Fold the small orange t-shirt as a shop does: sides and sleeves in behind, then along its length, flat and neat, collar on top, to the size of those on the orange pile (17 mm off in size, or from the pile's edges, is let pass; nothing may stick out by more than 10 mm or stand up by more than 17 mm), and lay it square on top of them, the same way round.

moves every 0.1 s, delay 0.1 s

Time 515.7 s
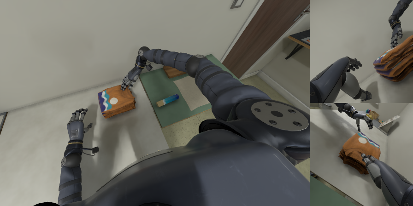C560 R470642365511599492411507456029t556604574i527644597m505653602r483645598l460623585e546576338 L404640303489557581508582443083t515502624i521404625m504404625r487403622l473407608e439623179 E475560

hold
R500500501m498500500
hold
R499500502
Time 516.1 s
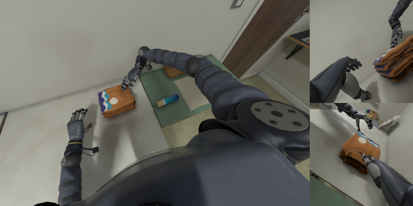C560 R470642365511599492411507456029t556604574i527644597m504653602r482644597l460623585e546576338 L404640303489557581508582443083t515502624i521404625m504404625r487403622l473407608e439623179 E475560

Rr500501500
R499498501
R500496500
R500493500500500501500
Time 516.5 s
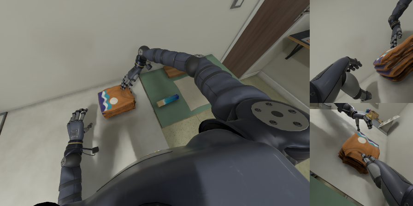C560 R469641366511599492411507456029t556604574i527644597m503653602r482645597l460623585e546576338 L404640303489557581508582443083t515502624i521404625m504404625r487403622l473407608e439623178 E475560

R500490500m501500500
R500488500500501501500
R500487500501501501500
R499486500501500502500
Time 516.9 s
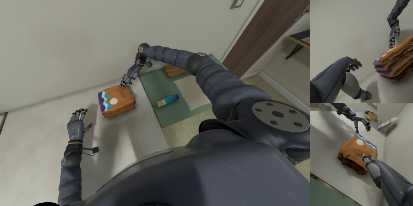C560 R469637366510599492410506457029t556604574i527644597m504653602r482645597l460623585e547574338 L404640303489557581508582443083t515502624i521404625m504404625r487403622l473407608e439623178 E475560

R498486501
R496486501500500502500
R492485501501500503500
R490485502501500503500
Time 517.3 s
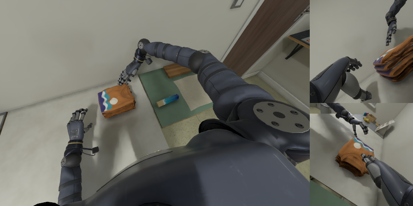C560 R467630366506600494410503457029t556604574i527644597m504653602r482645597l460623585e549571339 L404640303489557581508582443083t515502624i521404625m504404625r487403622l473407608e439623178 E475560

R488484502501500503500
R485484502501500504500
R483484503502501504500
R482484503502501504500
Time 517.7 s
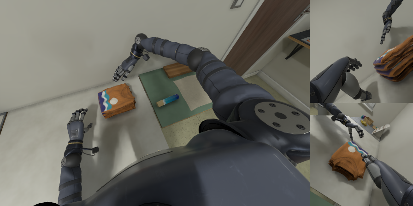C560 R461624367501600495410499457029t556604574i527644597m504653602r482645597l460623585e547570340 L404640303489557581508582443083t515502624i521404625m504404625r487403622l473407608e439623178 E475560

R482484503502500504500
R486488503501500504500
R491492501
R496497501501500501500
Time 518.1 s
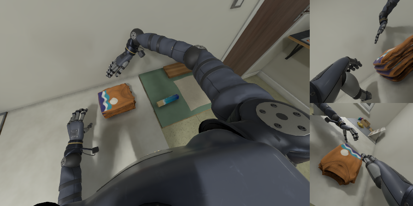C560 R454618369496600497410495457029t556604574i527644597m504653602r482645597l460623585e542568340 L404641303489557581508582443083t515502624i521404625m504404625r487403622l473407608e439623179 E475560

hold
R500500500
hold
R501500499
R502502497499500500500
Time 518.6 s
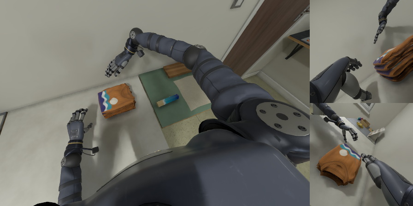C560 R454617369495600498410495457029t556604574i527644597m504653602r482645597l460623585e542567340 L404640303489557581508582443083t515502624i521404625m504404625r487403622l473407608e439623178 E475560

R503505493498500501500
R504510487496500501500
R506514483495500501500
R506516482495500502500
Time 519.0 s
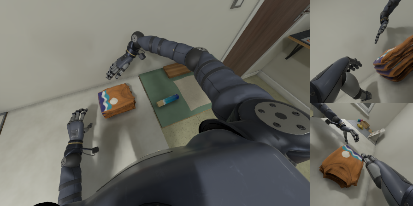C560 R455620364494600494410492457029t556604574i527644597m504653602r482645597l460623585e544569340 L404640303489557581508582443083t515502624i521404625m504404625r487403622l473407608e439623178 E475560

R506517482495500502500
R505518483495500502500
R504518486495500502500
R504518488495500502500
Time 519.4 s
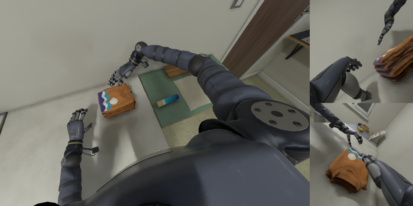C560 R457628357491599487410486458029t556604574i527644597m504653602r482645597l460623585e549575338 L404640303489557581508582443083t515502624i521404625m504404625r487403622l473407608e439623179 E475560

R503519490496501502500
R502520492496501502500
R501520494495500502500
R501520495496500502500
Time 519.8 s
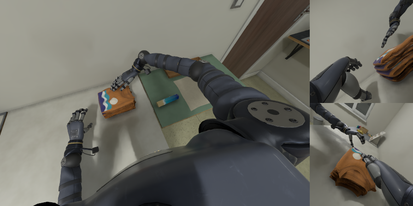C560 R458637352488597480410481460029t556604574i527644597m504653602r482645597l460623585e551581336 L404640303489557581508582443083t515502624i521404625m504404625r487403622l473407608e439623179 E475560

R501519496498501502500
R500515498
R500512500
R500511500
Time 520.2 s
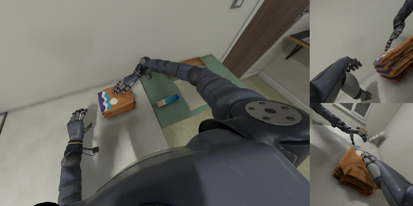C560 R459644351486596477410478461029t556604574i527644597m504653602r482645597l460623585e550586334 L404640303489557581508582443083t515502624i521404625m504404625r487403622l473407608e439623178 E475560

R500509500
R500506500
R500504500
Rr500499501
